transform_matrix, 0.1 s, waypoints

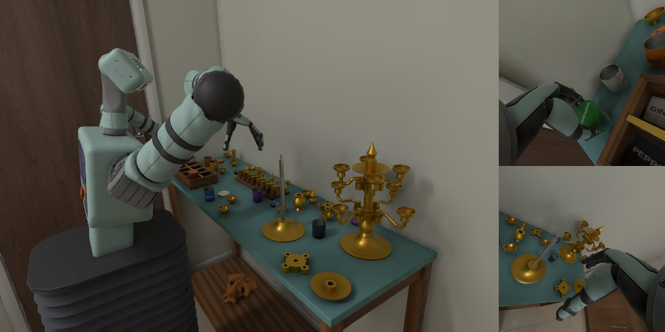R 359 -196 335, 0 0 -100, 82 -57 1, 81, tips 13 -10 103, 18 89 104, 3 90 105. L 404 673 61, 7 1 -100, -37 -93 -3, 41, tips 12 -12 104, 18 -67 105, 3 -65 105. Base. Camera -51 -950 580, 46 82 -33, 86 -51 -6
right matrix: 0.575 0.818 0.005 0.359 0.818 -0.575 -0.004 -0.196 -0.001 0.006 -1.000 0.335; gripper: 0.081; thumb: 0.013 -0.010 0.103; index: 0.018 0.089 0.104; middle: 0.003 0.090 0.105
left matrix: 0.928 -0.367 0.071 0.404 -0.368 -0.930 0.007 0.673 0.063 -0.032 -0.997 0.061; gripper: 0.041; thumb: 0.012 -0.012 0.104; index: 0.018 -0.067 0.105; middle: 0.003 -0.065 0.105
base: 0.000 0.000 0.000

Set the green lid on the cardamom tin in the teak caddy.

right matrix: 0.563 0.827 0.006 0.359 0.827 -0.563 -0.001 -0.196 0.002 0.005 -1.000 0.335
left matrix: 0.929 -0.367 0.056 0.403 -0.366 -0.930 -0.030 0.672 0.063 0.007 -0.998 0.049; gripper: 0.027; thumb: 0.015 -0.035 0.099; index: 0.017 -0.051 0.102; middle: 0.004 -0.058 0.103
base: 0.000 0.000 0.001
